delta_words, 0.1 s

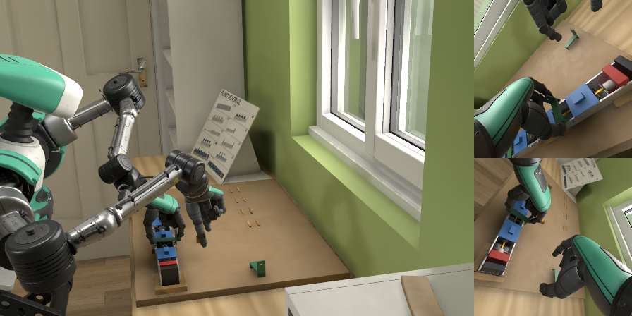R -92 547 1198, 16 99 -1, 8 0 100, 41, tips 15 9 125, 15 85 126, 6 44 74, -10 40 66, -21 39 59. L -199 609 1318, 0 99 11, -98 2 -18, 32, tips 16 -13 124, 16 -75 125, 6 -45 62, -11 -43 56, -22 -42 51. Base. Camera 686, -1 30 96, 100 4 0

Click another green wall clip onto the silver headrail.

R right 0 close 1t500500500i500500500m500500500r500500500l500500500 L left 1 down 3 close 15t502478497i502521495m500500501r500500500l501501500 B500500500
